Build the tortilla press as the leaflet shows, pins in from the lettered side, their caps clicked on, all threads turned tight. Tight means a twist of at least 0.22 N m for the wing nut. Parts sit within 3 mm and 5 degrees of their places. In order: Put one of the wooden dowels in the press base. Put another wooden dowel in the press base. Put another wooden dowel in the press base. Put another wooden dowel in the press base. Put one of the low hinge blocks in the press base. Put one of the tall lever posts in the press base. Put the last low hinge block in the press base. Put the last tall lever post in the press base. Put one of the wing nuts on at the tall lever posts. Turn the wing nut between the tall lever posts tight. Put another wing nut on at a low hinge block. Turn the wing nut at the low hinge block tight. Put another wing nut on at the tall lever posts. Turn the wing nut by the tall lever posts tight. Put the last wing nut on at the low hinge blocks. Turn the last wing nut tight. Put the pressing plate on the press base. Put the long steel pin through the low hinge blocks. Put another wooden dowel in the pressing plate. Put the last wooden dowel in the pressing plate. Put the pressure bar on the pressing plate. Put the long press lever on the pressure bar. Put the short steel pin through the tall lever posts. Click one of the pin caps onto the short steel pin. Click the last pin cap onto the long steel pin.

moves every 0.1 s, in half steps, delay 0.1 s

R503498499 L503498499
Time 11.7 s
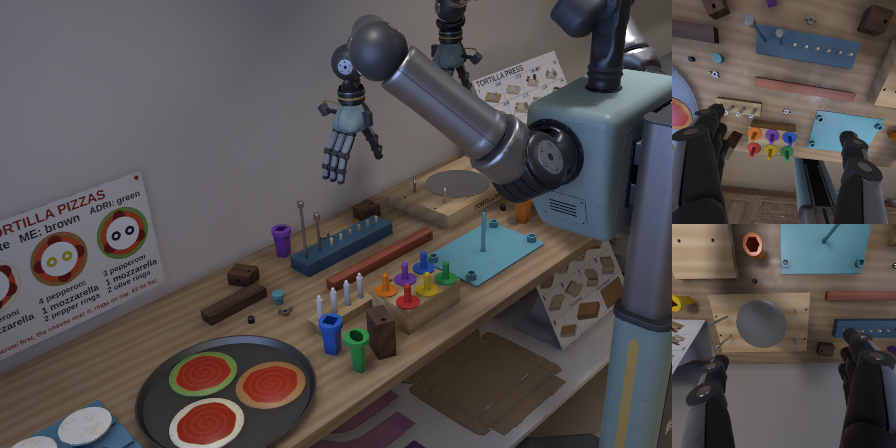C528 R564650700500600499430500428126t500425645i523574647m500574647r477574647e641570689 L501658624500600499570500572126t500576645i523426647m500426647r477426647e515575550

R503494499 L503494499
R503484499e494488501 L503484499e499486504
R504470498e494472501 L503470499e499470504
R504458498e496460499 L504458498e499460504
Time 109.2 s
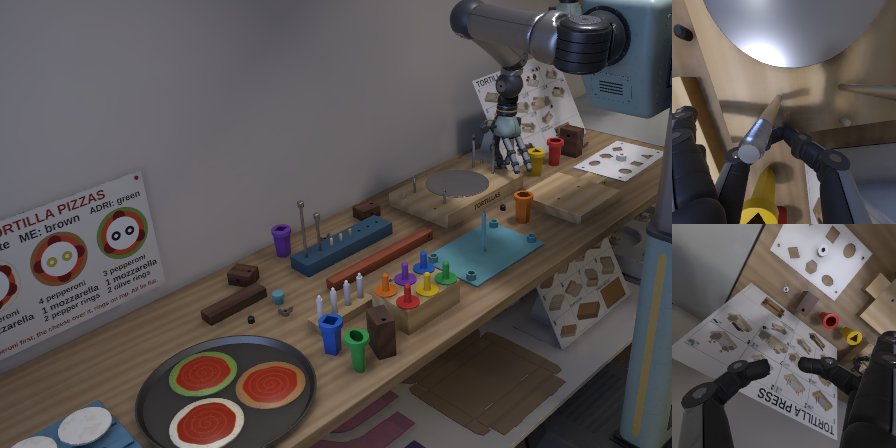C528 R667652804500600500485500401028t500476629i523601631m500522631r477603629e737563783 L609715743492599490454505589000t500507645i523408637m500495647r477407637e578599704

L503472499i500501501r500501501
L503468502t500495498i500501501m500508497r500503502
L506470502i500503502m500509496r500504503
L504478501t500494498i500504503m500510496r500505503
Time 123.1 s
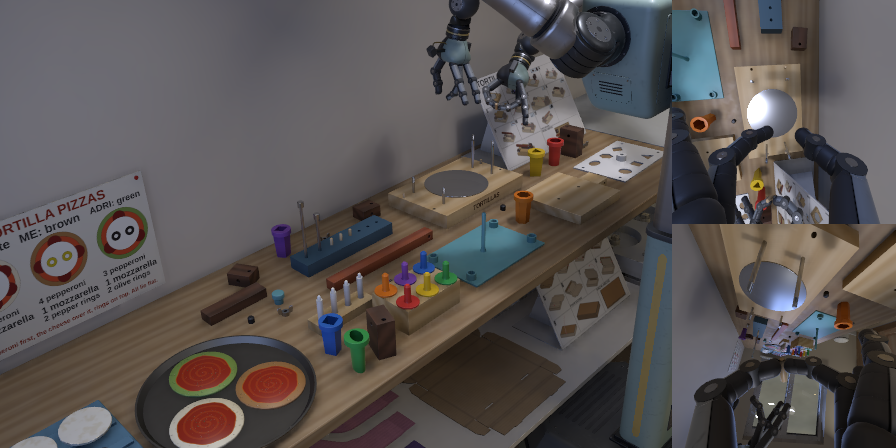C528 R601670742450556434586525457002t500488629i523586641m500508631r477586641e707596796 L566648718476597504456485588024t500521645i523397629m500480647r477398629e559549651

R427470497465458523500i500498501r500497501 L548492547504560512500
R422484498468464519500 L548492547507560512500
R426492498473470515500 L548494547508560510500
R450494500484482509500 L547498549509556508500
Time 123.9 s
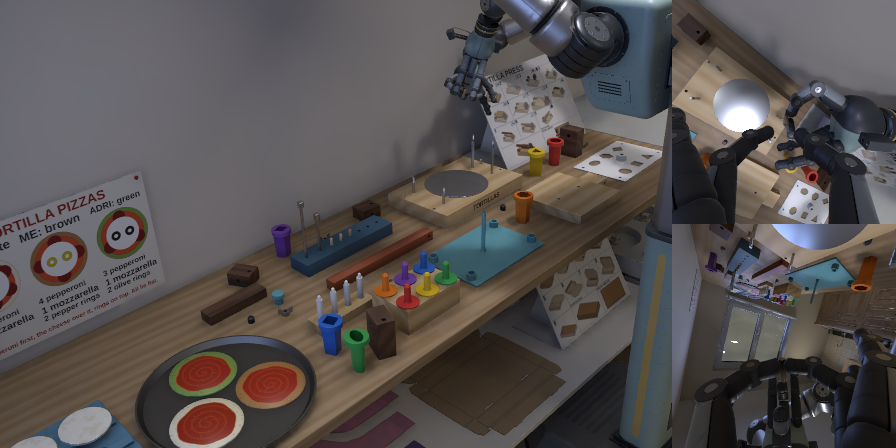C528 R580663743470526408592533480002t500488629i523583642m500508631r477584642e680609789 L583649738476592531530476592022t500521645i523397629m500481647r477398629e563549662

R502498501r500505497 L499508504500500500500
Ri500504498 L498504499
hold
hold
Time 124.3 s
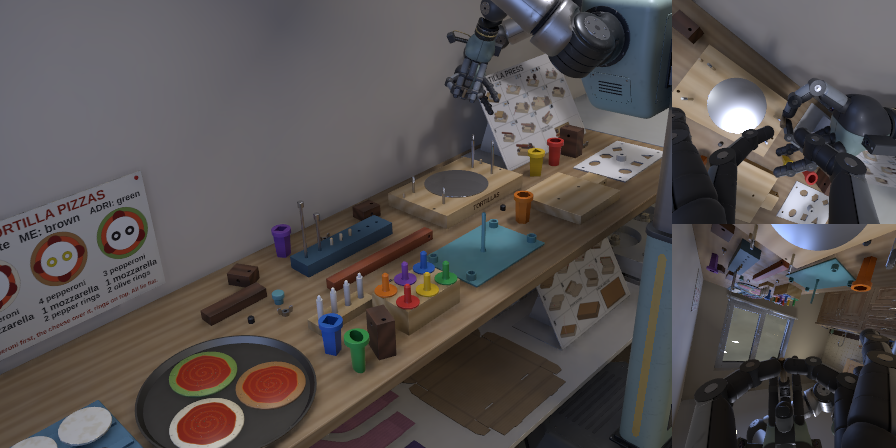C528 R580663743470526408592533479002t500488629i523590639m500507631r477589639e680609789 L583651740477592531530476592022t500521645i523397629m500481647r477398629e563550663

hold
Ri500501499m500497498r500501499
hold
hold
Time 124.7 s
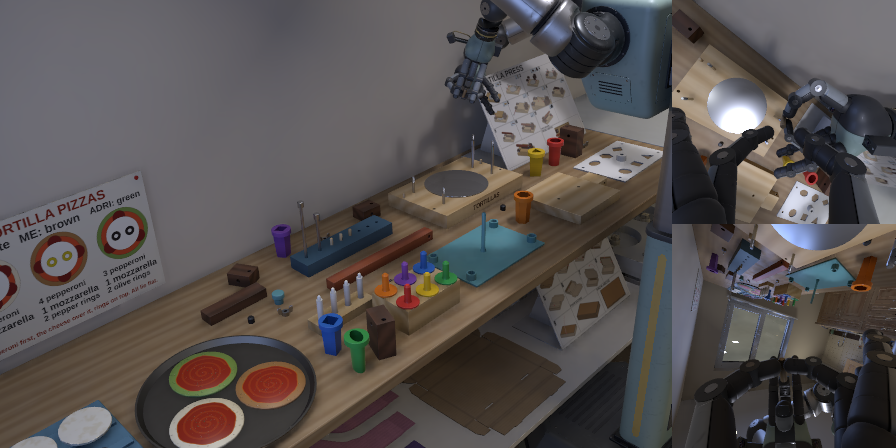C528 R580663743470526408592533479002t500488629i523590639m500507631r477590639e680609789 L583651740477592531530476592022t500521645i523397629m500481647r477398629e563550663

hold
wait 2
R501498496 L501498496
hold
hold
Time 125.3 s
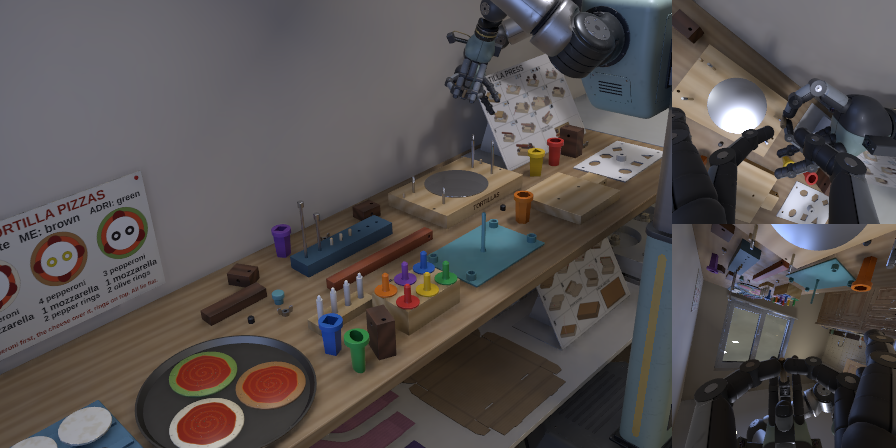C528 R580663743470526408592533479002t500488629i523591638m500508631r477590638e680609789 L583651739477592531530476592022t500521645i523397629m500481647r477398629e563550663

hold
L500508500
L499518502
L499518502
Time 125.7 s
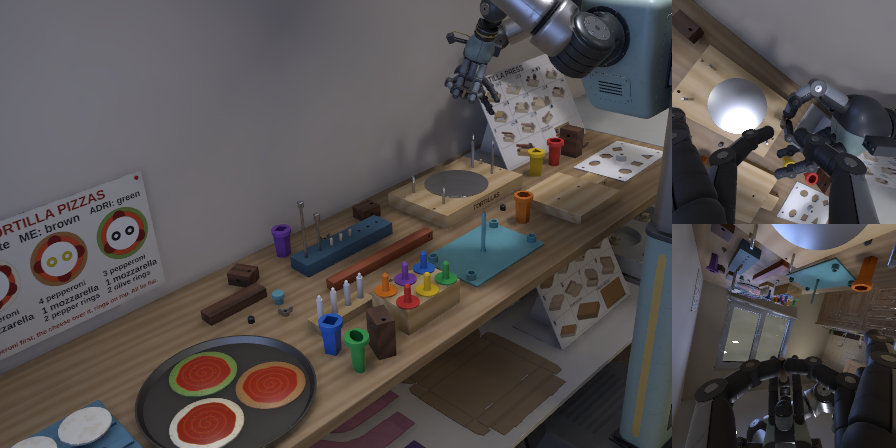C528 R580663743470526408592533479002t500488629i523591638m500508631r477590638e680609789 L583652740477592531530476592022t500521645i523397629m500481647r477398629e563551664

L499512502
L499510502
R502498497 L497510501
L499510502
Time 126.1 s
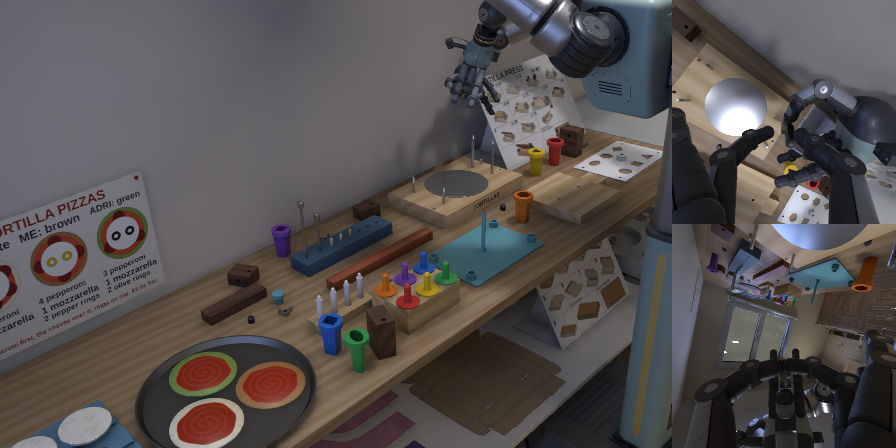C528 R580663743470526408592533479002t500488629i523591638m500508631r477590638e680609789 L582656741477592531530476592022t500521645i523397629m500481647r477398629e562553665

L500506500
L500502500
L501500498
hold
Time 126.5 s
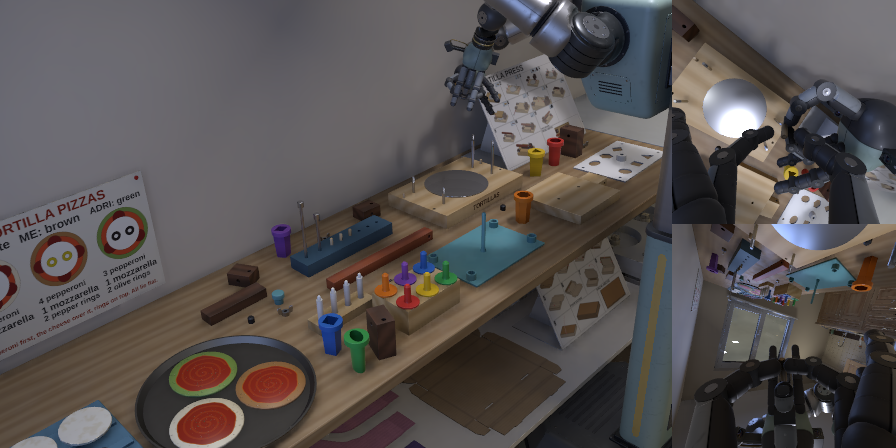C528 R580663743470526408592533479002t500488629i523591638m500508631r477590638e680609789 L582657741477592531530476592022t500521645i523397629m500481647r477398629e562553666

hold
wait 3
L501500498
L502500501
L503500499
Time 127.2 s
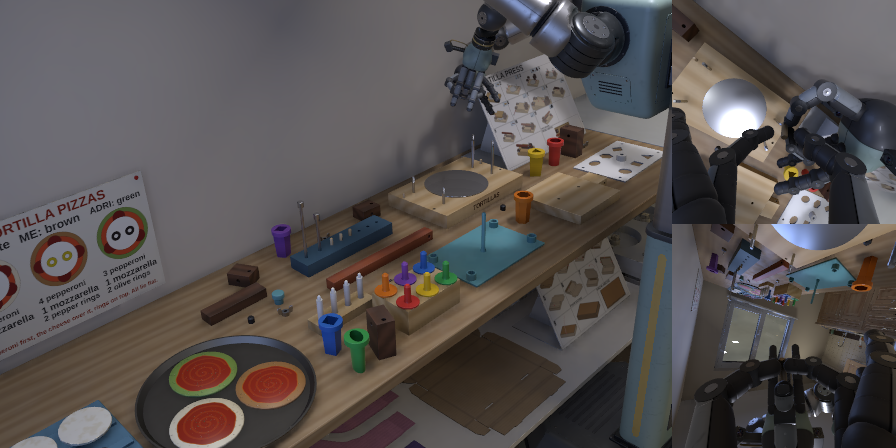C528 R580663743470526408592533479002t500488629i523591638m500508631r477590638e680609789 L582657741477592531530476592022t500521645i523397629m500481647r477398629e562554666

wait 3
Lt500497500m500504500
Lt500496500m500506500
Lt500496500
Lt500496500m500506499
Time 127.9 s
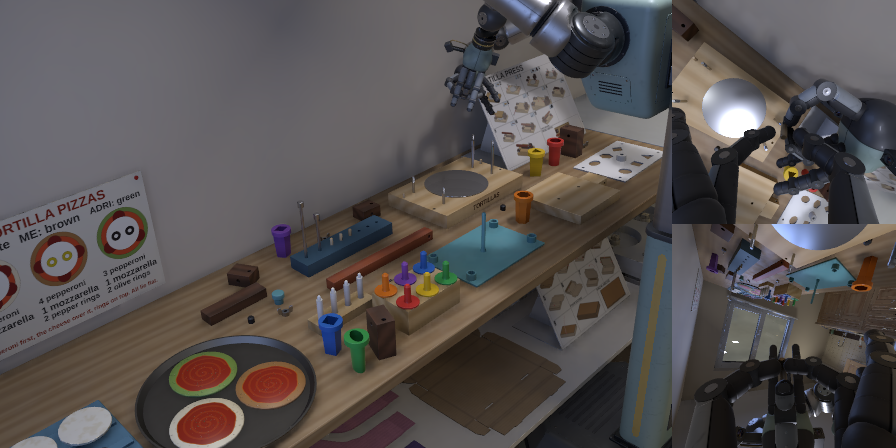C528 R580663743470526408592533479002t500488629i523591638m500508631r477591638e680609789 L582657741477592531530476592015t500518645i523397629m500485647r477398629e562554666

Lt500496500m500506499
Lt500496500m500505500
Lt500496500m500505500
L501498498t500496500m500499500
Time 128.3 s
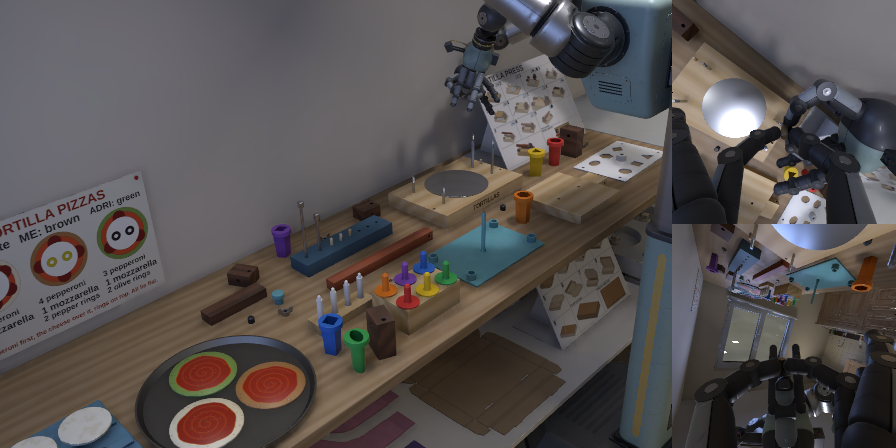C528 R580663743470526408592533479002t500488629i523591638m500507631r477590638e680609789 L582657741477592531530476592007t500514645i523397629m500490647r477398629e562554666

Lt500499500m500502499
Lt500497499i500503502m500508497r500501501
Lt500495498i500506505m500512495r500504503
Li500506505r500506505
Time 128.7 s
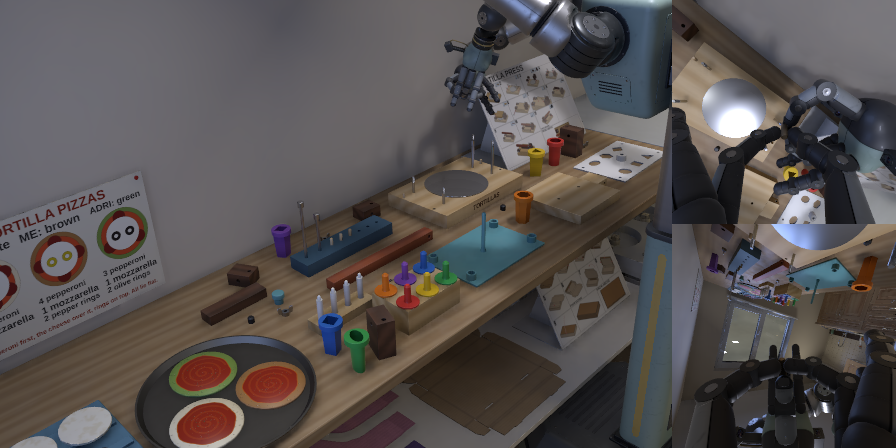C528 R580663743470526408592533479002t500488629i523591638m500507631r477590638e680609789 L582657741477592531530476592005t500513645i523399630m500491647r477398629e562554666

Lt500494498i500506505r500506505
Li500506505m500510496r500506505
Lt500494497i500507505r500507505
Li500507504r500507504
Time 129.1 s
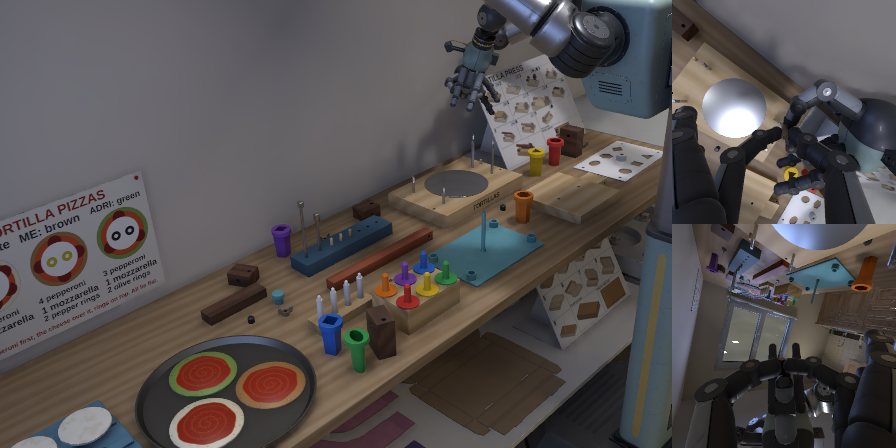C528 R580663743470526408592533479002t500488629i523591638m500507631r477590638e680609789 L582657741477592531530476592004t500513645i523406636m500491646r477405635e562554666

Li500507504r500507504
Rt500501499m500498499 Li500507504r500507504
Rt500501500m500499500 Li500507504
Rt500499500m500501500 Li500507504r500505503
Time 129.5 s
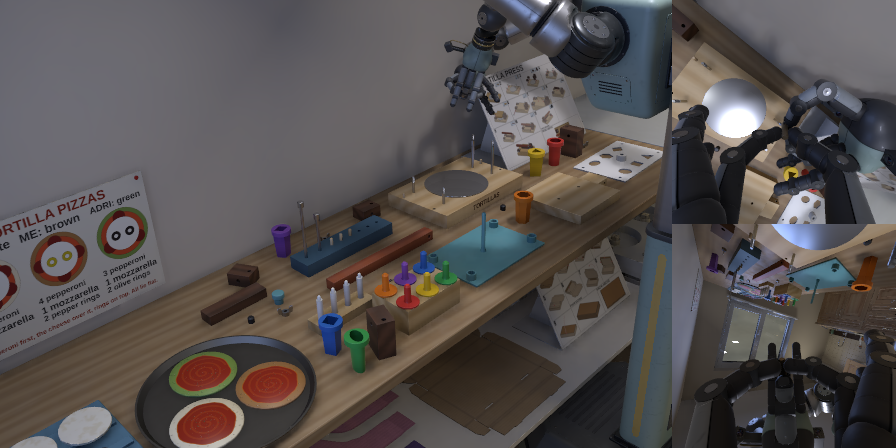C528 R580663743470526408592533479002t500488629i523591638m500507631r477590638e680609789 L582657741477592531530476592004t500512644i523416642m500491646r477415641e562554666

Li500506503r500505503
Rt500498500m500502500
Rt500498500m500502500 Li500503501r500505503
Rt500494500i500501500m500506500r500501500
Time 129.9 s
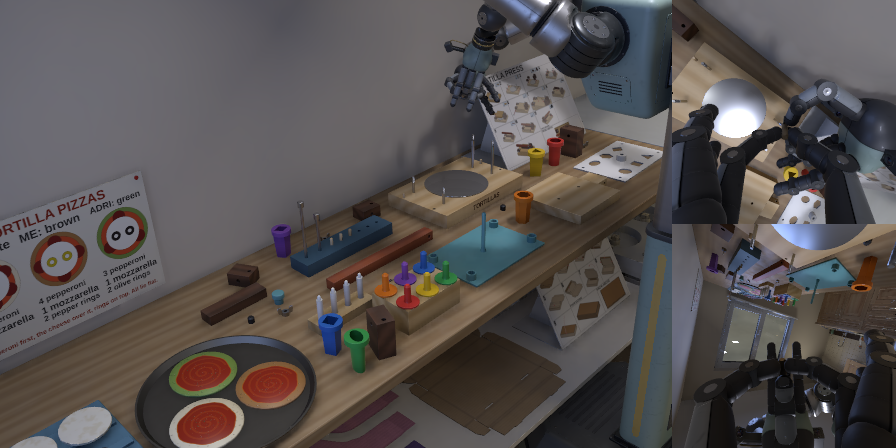C528 R580663743470526408592533479004t500487629i523591638m500509631r477590638e680609789 L582657741477592531530476592004t500512644i523421645m500491646r477419643e562554666

Rt500492500i500506496m500509500r500506496
Rt500490500i500508494m500512500r500508494
Rt500493500i500505496r500508493
Rt500496500i500507494r500507495
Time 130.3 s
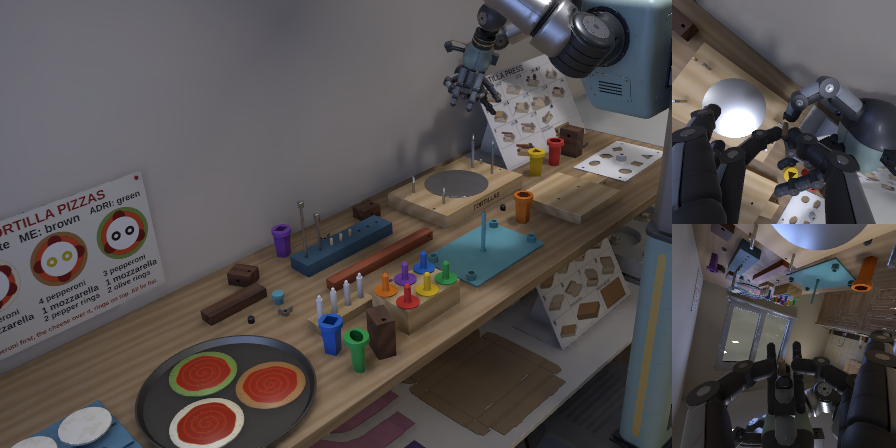C528 R580663743470526408592533479022t500479629i523596635m500519631r477597634e680609789 L582657741477592531530476592003t500512644i523423645m500491646r477422645e562554666

Ri500504497m500502500
Ri500504496
Ri500502498
L503490495
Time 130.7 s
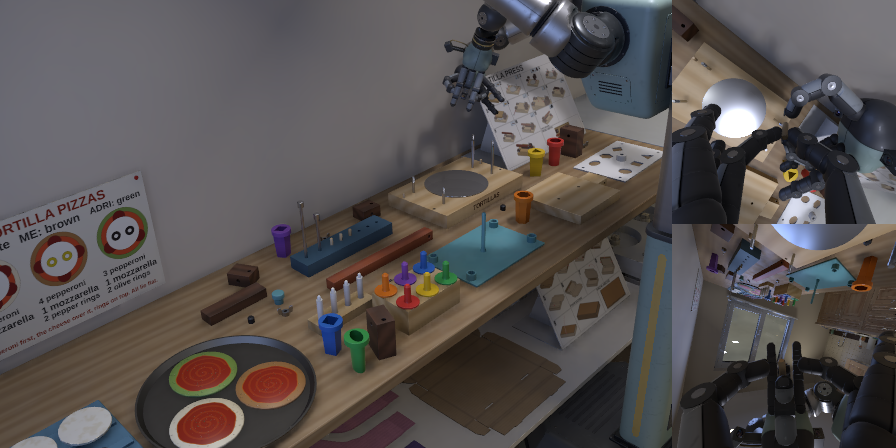C528 R580663743470526408592533479028t500476629i523601630m500522631r477602630e680609789 L582657741477592531530476592003t500512644i523423645m500491646r477422645e562554666

L507476490
Rr500500499 L512464486
L513462485
R509498497r500501499 L509470487
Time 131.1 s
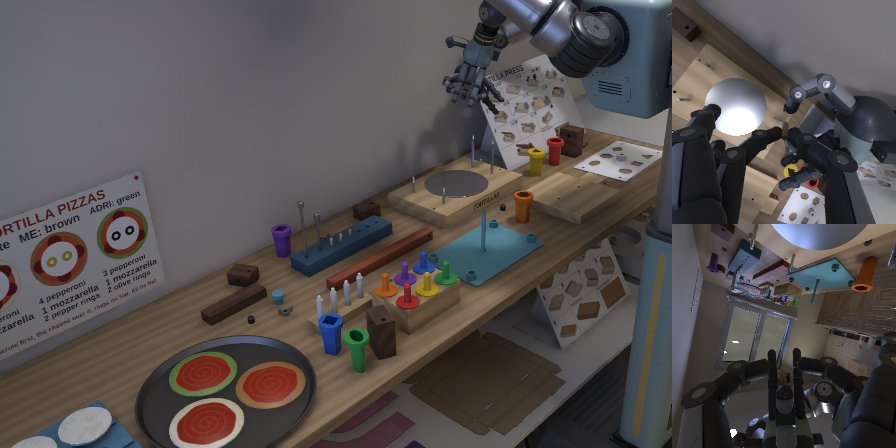C528 R580663743470526408592533479028t500476629i523602629m500522631r477601630e680609789 L583651739476592531530476592003t500512644i523423645m500491646r477422645e563550663

R521498497 L504484493
R531498497
R536500497
R536500497
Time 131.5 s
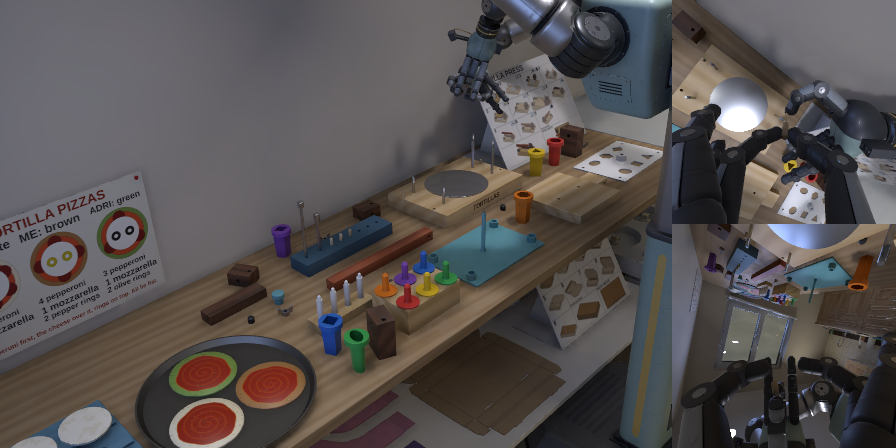C528 R585663742470526408592533479028t500476629i523602629m500522631r477603629e685608791 L584649738477592531530476592003t500512644i523423645m500491646r477422645e563549662

R534498496
R527496496
hold
hold
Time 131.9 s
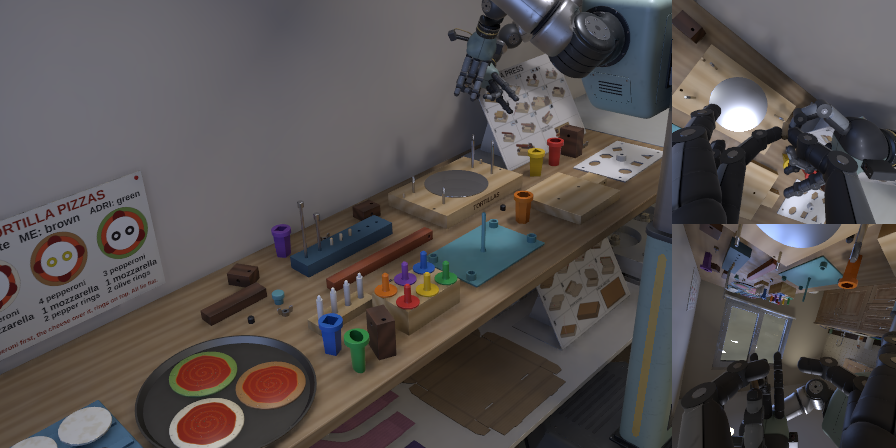C528 R591663742470526408592533479028t500476629i523602629m500522631r477603629e690607792 L584649739477592531530476592003t500512644i523423645m500491646r477422645e563549662

R499500497
hold
hold
R512478503503504499500 L494498484498498499500
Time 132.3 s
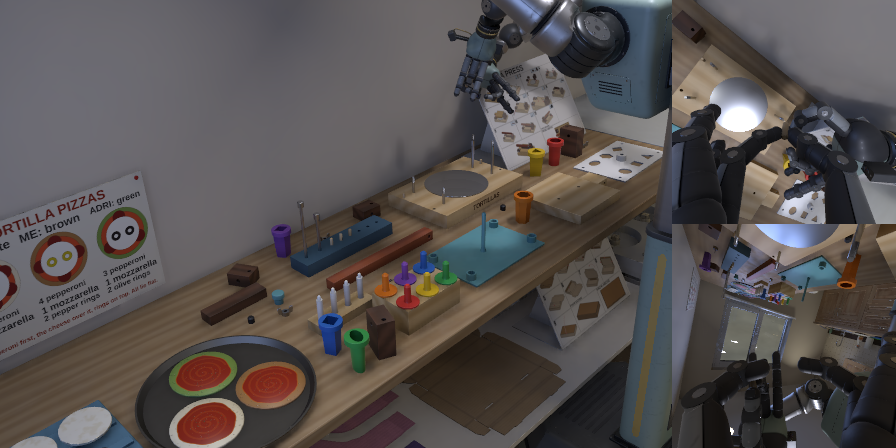C528 R591663742470526408592533479028t500476629i523602629m500522631r477603629e689607792 L584649739477592531530476592003t500512644i523423645m500491646r477422645e563549662

R527458513507510497500 L484502467497492498500
R548460530517526492500 L473524448494480494500e480512477
R566472542529542486500e621430514 L464552435491468489500e472526484
R576480549532548481500e629430503 L464568432487464487500e467540488
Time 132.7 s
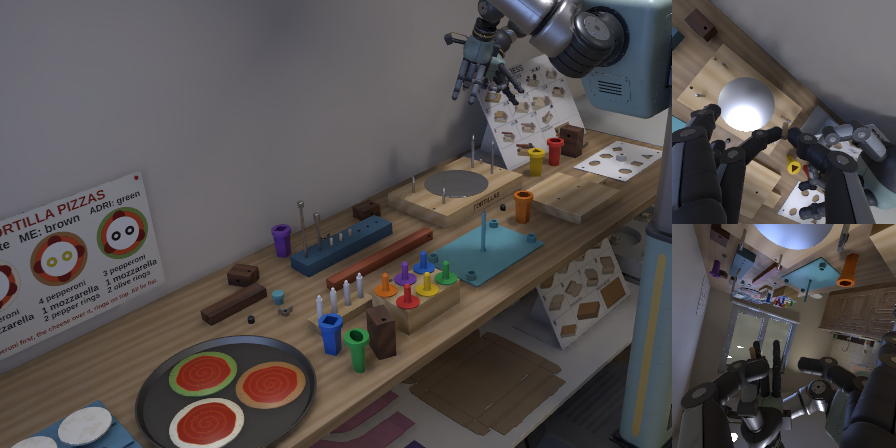C528 R599657749455539419589531466028t500476629i523602629m500522631r477603629e708597796 L578655729477594524515480597003t500512644i523423645m500491646r477422645e559552657

R576486552532550478500e622442491 L461572433487462487500e464546485
R572492551530550474500 L458572433488462485500e463550480
R570490550528550473500 L456572434490462483500e459556472
R570492547525550471500 L457574435491462484500e451576462
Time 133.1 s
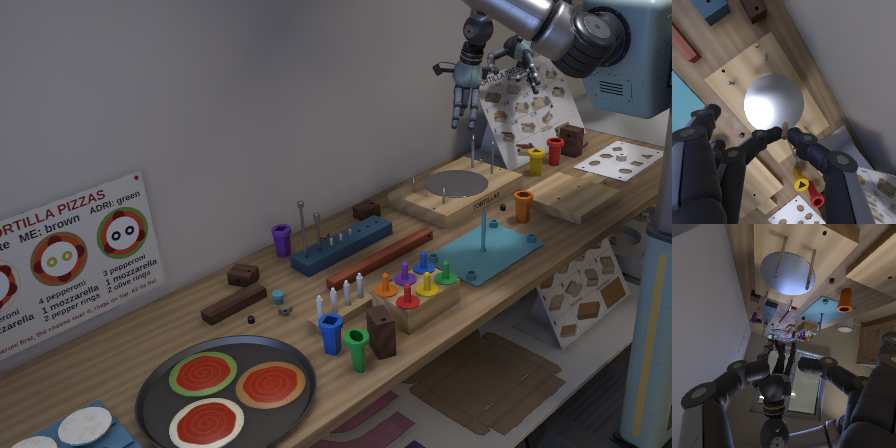C528 R613655760441561447578527443028t500476629i523602629m500522631r477603629e733586792 L570669716482598511489487599003t500512644i523423645m500491646r477422645e550562652

R570492550522550467500 L458576433493462486500e452582450
R570494550517550464500 L459574432494462484500e458586440
R569494551514552461500 L459574432495462482500e465584430
R567496550511552462500 L460576434497462483500e473588429
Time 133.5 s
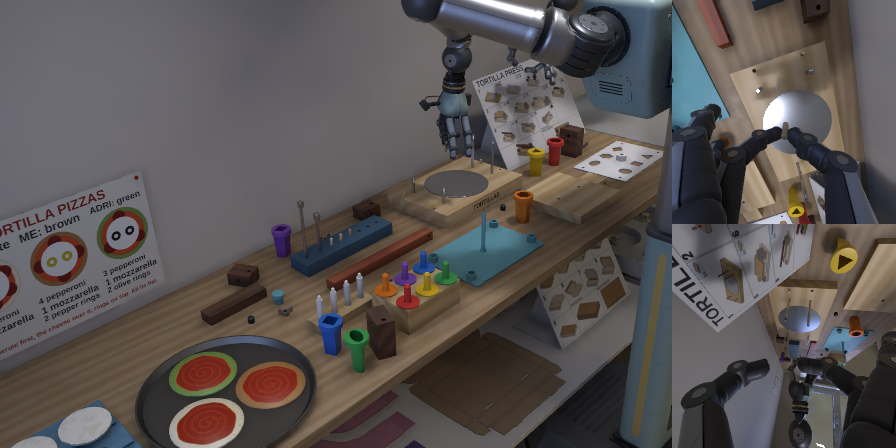C528 R629654772444580480558520421028t500476629i523602629m500522631r477603629e744580788 L562685702493600502460496592003t500512644i523423645m500491646r477422645e541581638

R566496552508550460500 L460578434498464482500e483578428
R566496552504550459500 L464576439498468484500e492572434
R565494554500552461500 L467572446501472488500e498562446
R567494555495552461500 L479558464500484493500
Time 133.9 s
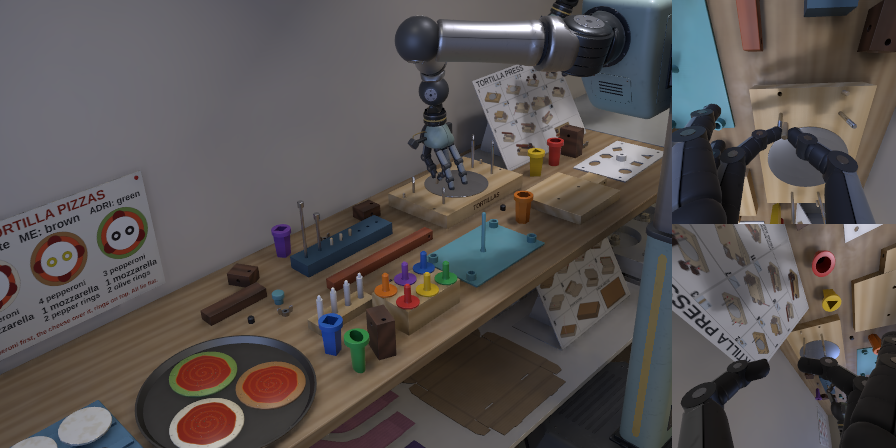C528 R644654784466594501528511405028t500476629i523602629m500522631r477603629e741573786 L553703689506600500438504578003t500512644i523423645m500491646r477422645e539597623

R567494555492550461500 L490536483
R570500557489550463500 L499520494
R568498556486544467500e465472498 L503508499
R561496549490528479500e487472491
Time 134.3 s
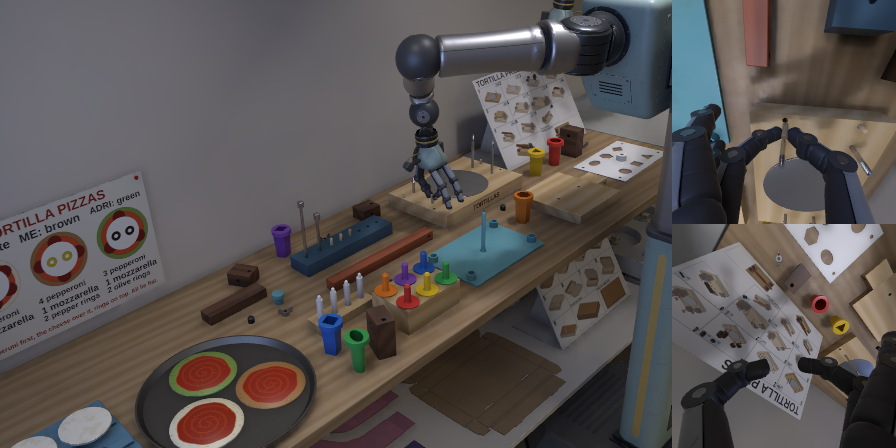C528 R659654796493600502493502400028t500476629i523602629m500522631r477603629e735568786 L551710685508600500435505576003t500512644i523423645m500491646r477422645e538600622

R549492538e508486491 L504500498
R531494519
hold
hold
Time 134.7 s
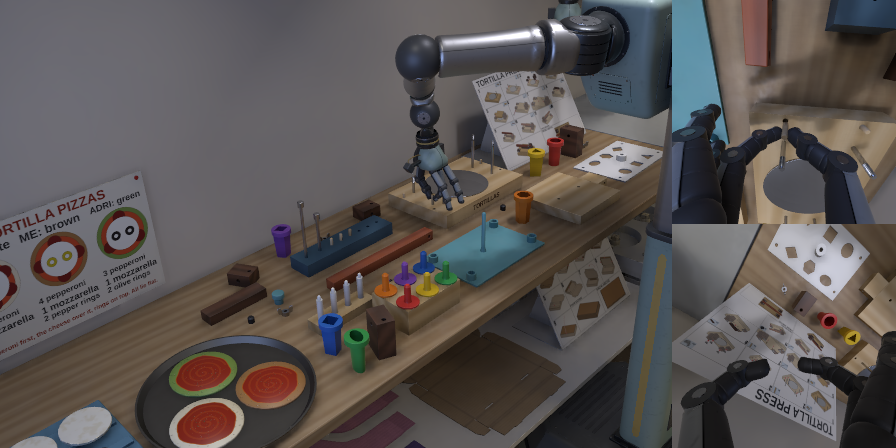C528 R668653803500600499485499401028t500476629i523602629m500522631r477603629e738566785 L551711685508600500435505576003t500512644i523423645m500491646r477422645e538600622

hold
hold
hold
L503504499
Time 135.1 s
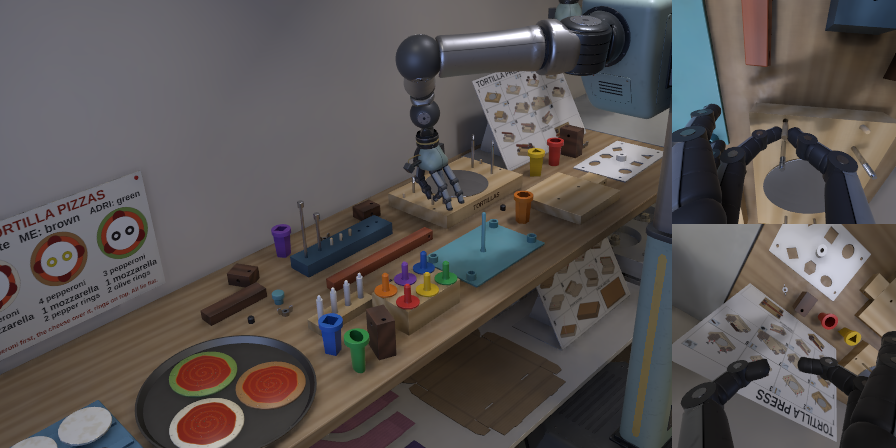C528 R667653804500600499485499401028t500476629i523602629m500522631r477603629e738566785 L551711685508600500435505576003t500512644i523423645m500491646r477422645e538600622

L503510499
L503512499
L500508500
L500504500
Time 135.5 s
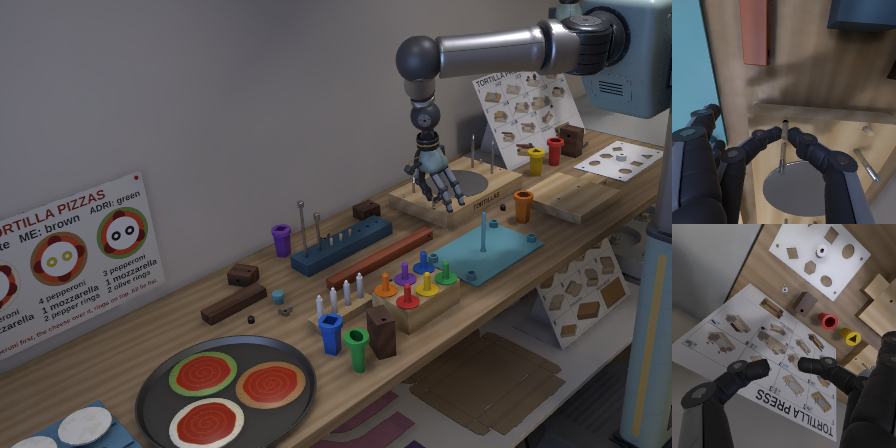C528 R667653803500600500485500401028t500476629i523602629m500522631r477603629e738566785 L552713685508600500435505576003t500512644i523423645m500491646r477422645e538601623

hold
hold
hold
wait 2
L501500498
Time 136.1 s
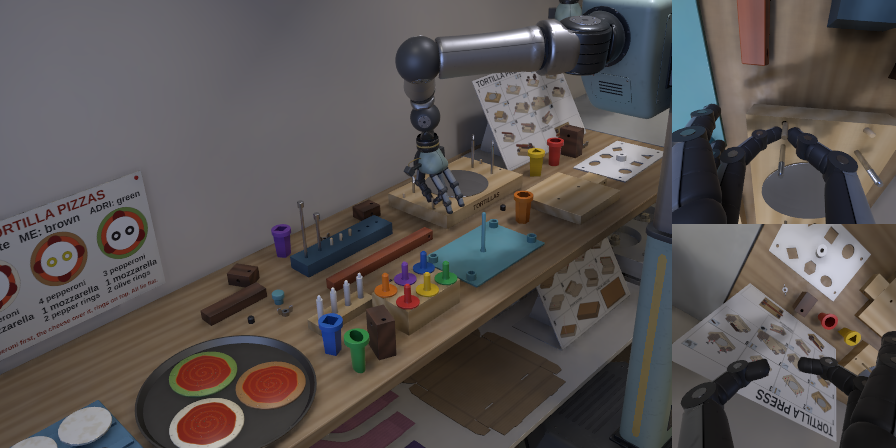C528 R667653803500600499485499401028t500476629i523602629m500522631r477603629e738566785 L551713685508600500435505576003t500512644i523423645m500491646r477422645e538601623

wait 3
L504500498499498502500
L506502499
L506502499
L503502499
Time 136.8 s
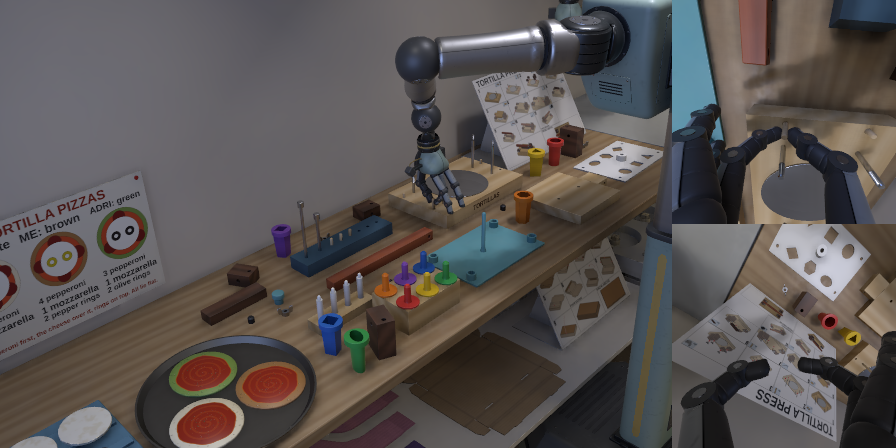C528 R667653803500600499485499401028t500476629i523602629m500522631r477603629e738566785 L552714685507600500434505575003t500512644i523423645m500491646r477422645e538601624

L501502498
L501502498
L501502498
L501500498
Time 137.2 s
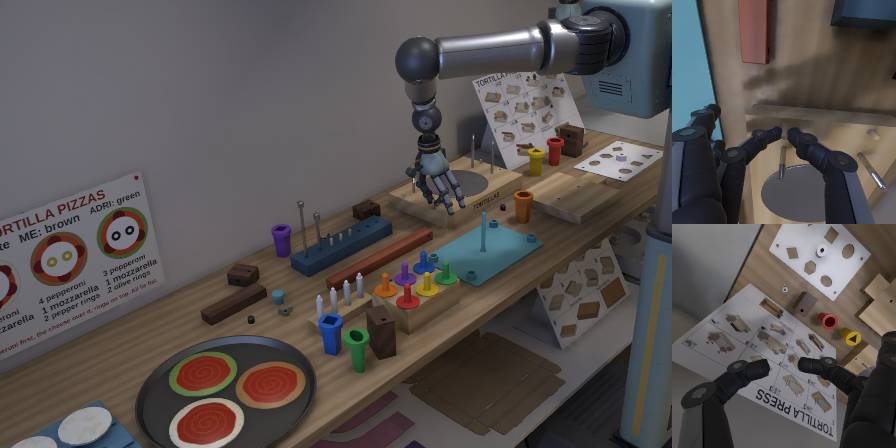C528 R667653803500600499485499401028t500476629i523602629m500522631r477603629e738566785 L552715686507600500434505575003t500512644i523423645m500491646r477422645e538602625

hold
hold
L501500498
L501502498
L501502498
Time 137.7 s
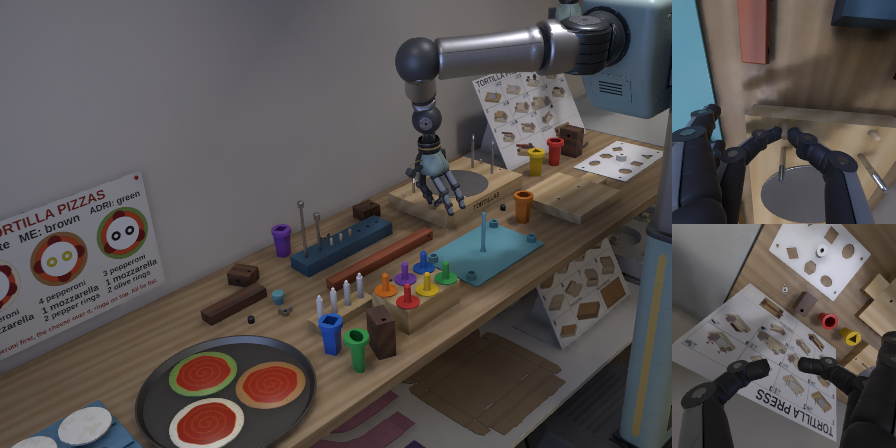C528 R667653803500600499485499401028t500476629i523602629m500522631r477603629e738566785 L552715685507600500434505575003t500512644i523423645m500491646r477422645e538602625

hold
hold
L501502498
L501506498
L501508498
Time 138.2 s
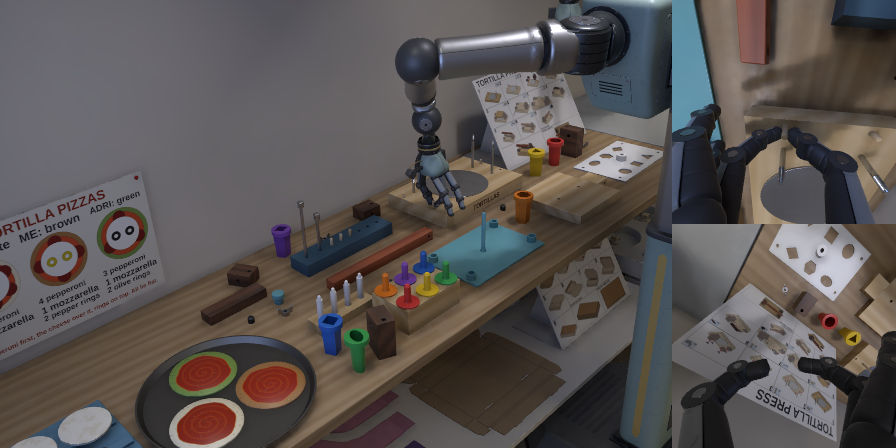C528 R667653803500600499485499401028t500476629i523602629m500522631r477603629e738566785 L552716686507600500434505575003t500512644i523423645m500491646r477422645e538602625

L501508498
hold
hold
hold
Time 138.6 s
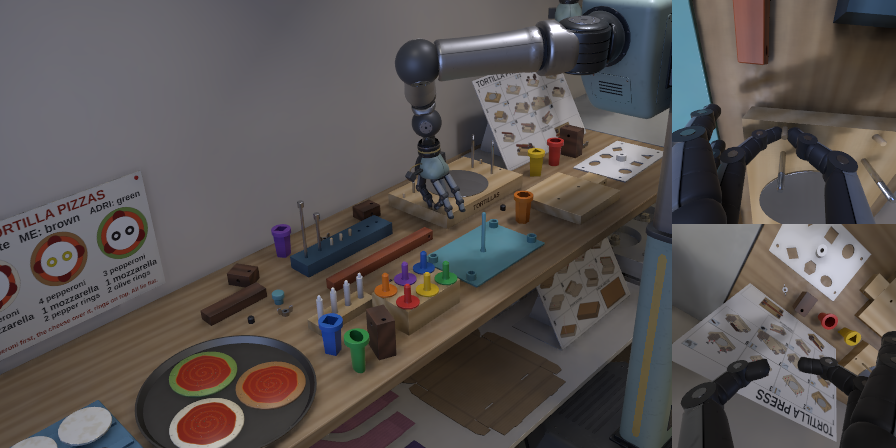C528 R667653803500600499485499401028t500476629i523602629m500522631r477603629e738566785 L552717686507600500434505575003t500512644i523423645m500491646r477422645e538603625

Lt500497499m500505498
Lt500499500m500501500
Lt500501500m500499500
hold
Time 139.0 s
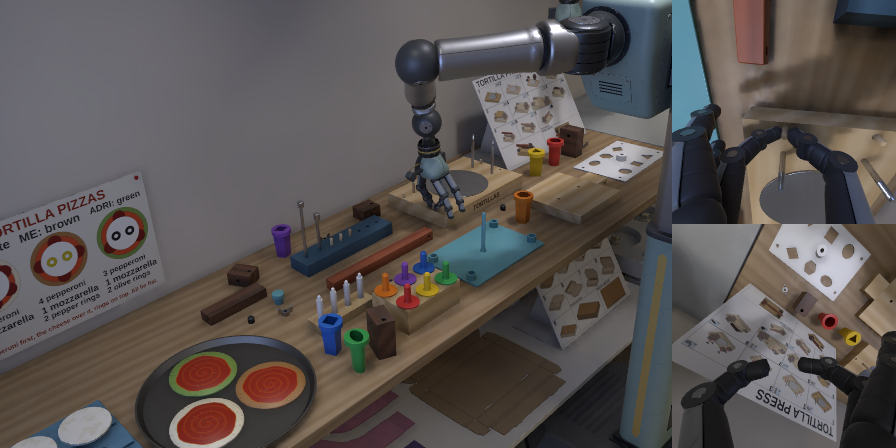C528 R667653803500600499485499401028t500476629i523602629m500522631r477603629e738566785 L552717686507600500434505575005t500512644i523423645m500490647r477422645e538603625

Lt500502500m500500499
Lt500502500m500499500
Lt500505500m500496500
Lt500505500
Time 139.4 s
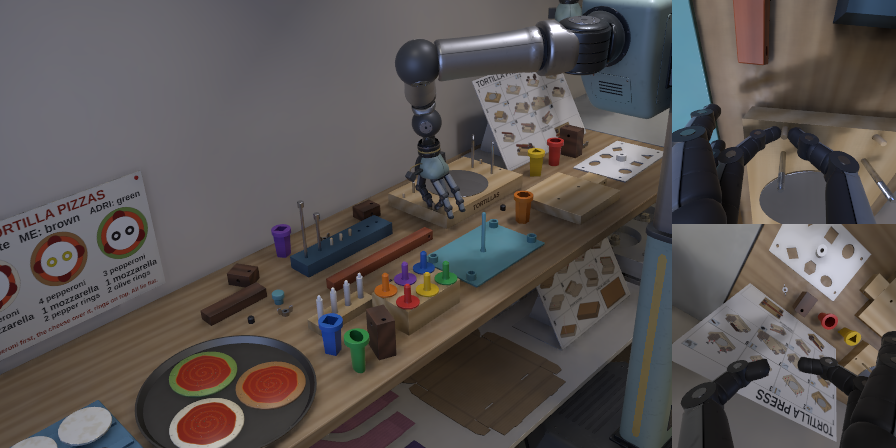C528 R667653803500600499485499401028t500476629i523602629m500522631r477603629e738566785 L552717686507600500434505575008t500514644i523423645m500489647r477422645e538603625

Lt500505500m500498500
hold
hold
hold
